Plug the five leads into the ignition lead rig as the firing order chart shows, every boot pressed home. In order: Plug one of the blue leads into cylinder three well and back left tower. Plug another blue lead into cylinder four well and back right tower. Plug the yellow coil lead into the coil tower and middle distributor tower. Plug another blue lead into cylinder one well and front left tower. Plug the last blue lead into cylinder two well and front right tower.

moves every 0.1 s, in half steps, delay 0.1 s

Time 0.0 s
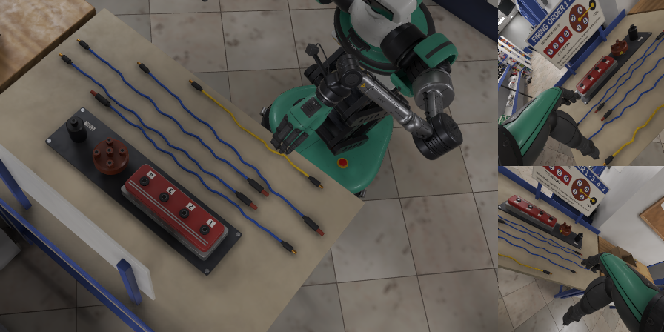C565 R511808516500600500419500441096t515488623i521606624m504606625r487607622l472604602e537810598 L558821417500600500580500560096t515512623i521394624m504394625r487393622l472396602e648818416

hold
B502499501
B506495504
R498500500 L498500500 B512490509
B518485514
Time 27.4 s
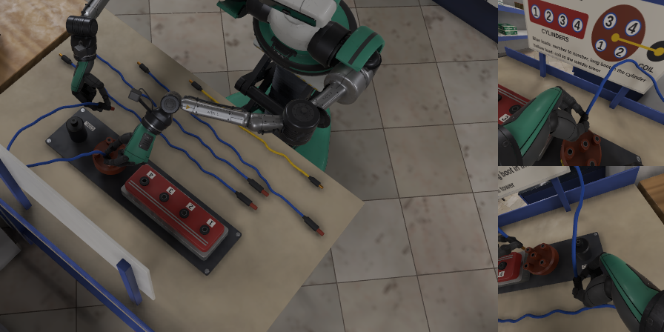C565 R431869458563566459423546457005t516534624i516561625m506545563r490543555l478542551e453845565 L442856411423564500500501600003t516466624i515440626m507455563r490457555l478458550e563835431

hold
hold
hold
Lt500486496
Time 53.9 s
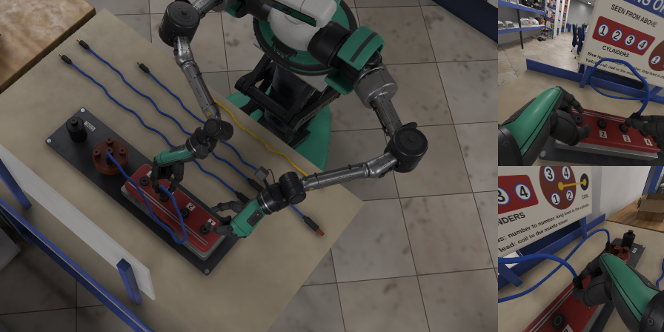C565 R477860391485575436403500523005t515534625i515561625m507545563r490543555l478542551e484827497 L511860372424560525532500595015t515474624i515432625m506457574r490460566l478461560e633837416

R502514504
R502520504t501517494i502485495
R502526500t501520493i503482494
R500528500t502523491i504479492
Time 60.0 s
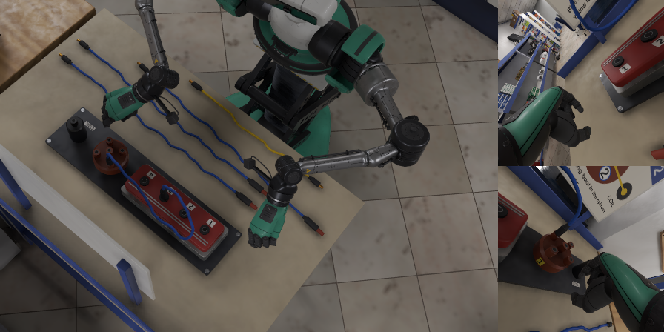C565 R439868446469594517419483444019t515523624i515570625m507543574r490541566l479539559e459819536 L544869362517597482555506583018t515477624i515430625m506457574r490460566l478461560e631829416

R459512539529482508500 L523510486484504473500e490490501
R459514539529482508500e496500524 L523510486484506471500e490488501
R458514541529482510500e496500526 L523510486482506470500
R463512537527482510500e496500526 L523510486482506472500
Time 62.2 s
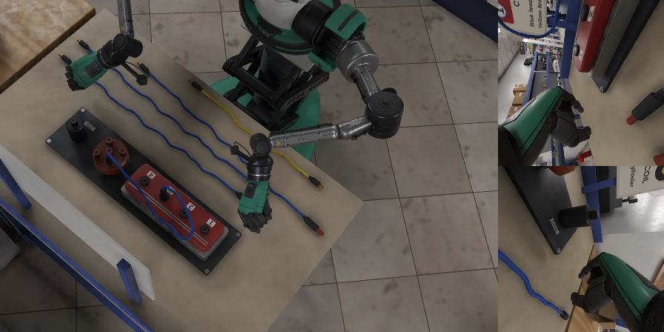C565 R409873485450577540438500422019t515523624i515570625m507543574r490541566l479539559e443820569 L542873379550577460562500578018t515477624i515430625m506457574r490460566l478461560e615827440

B482454500
B484460500
B488468500
B491477500
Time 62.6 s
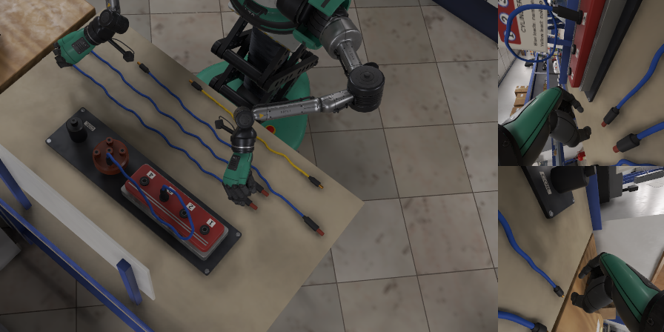C565 R400873502450577539438500422019t515523624i515570625m507543574r490541566l479539559e434820585 L532873396550577460562500578018t515477624i515430625m506457574r490460566l478461560e605827456

B495487500
hold
L502502496
hold
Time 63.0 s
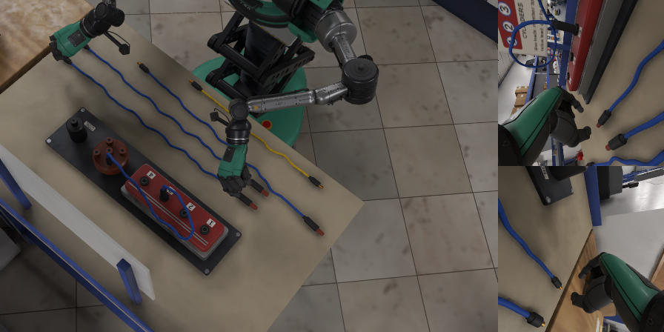C565 R398873504450577540438500422019t515523624i515570625m507543574r490541566l479539559e432820588 L531873398550577460562500578018t515477624i515430625m506457574r490460566l478461560e604827459

hold
hold
hold
hold
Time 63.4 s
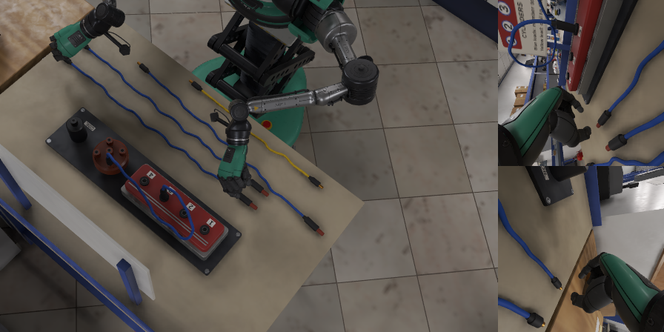C565 R398873504450577540438500422019t515523624i515570625m507543574r490541566l479539559e432820588 L531873398550577460562500578018t515477624i515430625m506457574r490460566l478461560e603827459

R502504500i499501500 L502504500i499499500
R502524502t500501500i500499500 L504526500t500499500i500501500
R504546504t501510498i501490498m500500499r500500498l500500499 L506550501t501490498i501510498m500500498r500500498l501499498
R504552504t500501500i500499500m500500501r500499500l501500500 L506556501t500499500i500501500m500499500r500500501l501500500
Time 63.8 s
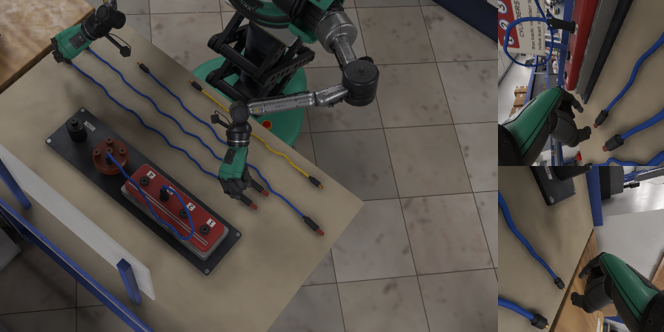C565 R399878504450577540438500422015t515526623i516567625m507543573r490541566l478539559e431822587 L532879398550577460562500578014t515474623i516433625m506457574r490460565l479461559e604829458

R502544502t501509498i501491498m500500499r500500499l500500499 L504548500t501491498i501509498m500500499r500500499l500500499
R502532502t499497501i499503501m499500501r500500501l500500501 L502536500t499503501i499497501m500500501r500500501l500500501
R502526502502498502500t500502500i500497500m499500500r499500500l500499500 L502526502t500498500i500503500r500500499l500499500
R500518500t499495501i499505501m500500501r500500501l500500501 L500518502t499505501i499495501r500500501l500500501
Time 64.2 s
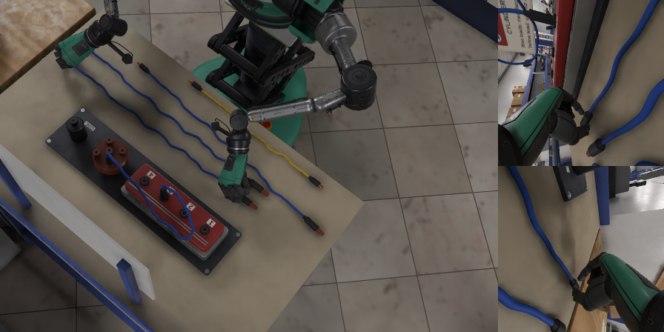C565 R399886505449576540438500422011t515529623i516565625m506543574r490540566l479539559e431825586 L532887398550577460562500578011t515471623i516435625m506457574r490460565l479461559e604832457

R500512500500500500500t500497501 L500512500t500503501
Re502494500
Rt500498501 Lt501503501i500496501
Ri500503501 Lt501504501i499496501
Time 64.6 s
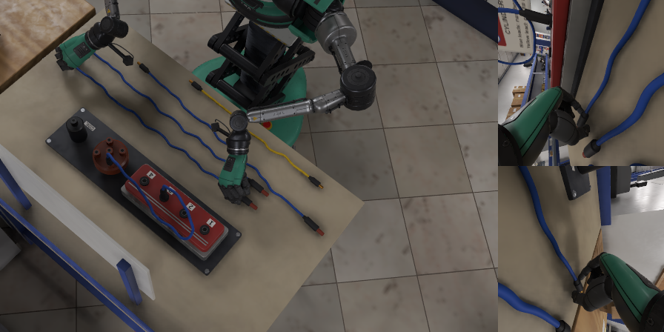C565 R399887505449576540438500421013t514527624i515567625m506543574r490540566l478539560e431825586 L532888399550577460562501578012t514472624i515434625m506457574r490460566l478461560e604832457

Rt501497501 Li499495501
Ri500503501 Lt502504501
Li500496501
Rt501503500i500499501 L502504498t502499501i500501501
Rt501506500i500496500 Lt501496500i500505500
Rt501507500i500495500 Lt501495500i501506500
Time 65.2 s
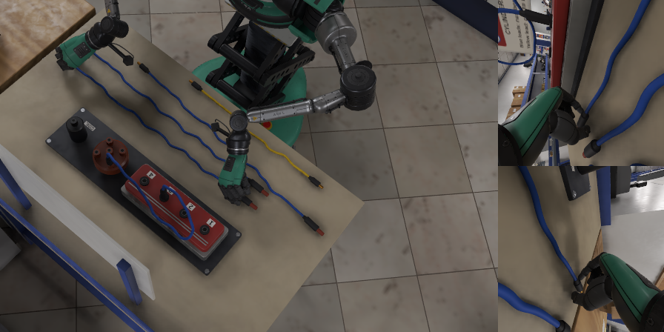C565 R399887505449576540438500421013t514527625i515566626m507543574r490540566l478539560e431825586 L532888399550577460563501578014t514473625i514432626m506457574r490460566l478461560e604832457

Rt501506500i501493500 Lt501494500i501508500
Rt501506500i501493500 Lt501495500i501508500
Rt501506499i501492499 Lt501495500i501509499
Rt500506499i501490499 Lt501495500i502511499
